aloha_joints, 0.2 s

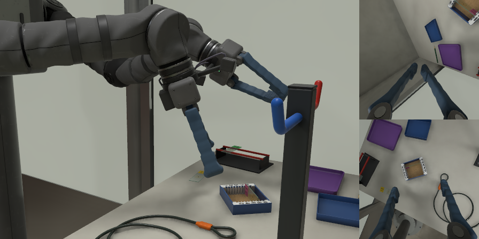R joints 71 22 -65 63 91 -90 41, 738 -136 110, 31 19 -93, 38 -92 -6, 120. L joints 57 -7 -32 59 153 69 71, 851 12 216, 88 -2 -47, -37 60 -71, 11. Camera 917 -757 317, -35 91 -21, 93 36 1
[0.993, -0.115, -0.563, 1.036, 2.664, 1.198, 1.231, 0.09, 1.236, 0.386, -1.129, 1.106, 1.590, -1.579, 0.709, 0.97]

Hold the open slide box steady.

[0.965, -0.085, -0.691, 0.945, 2.552, 0.873, 1.185, 0.09, 1.178, 0.330, -1.121, 1.030, 1.436, -1.365, 0.512, 0.97]
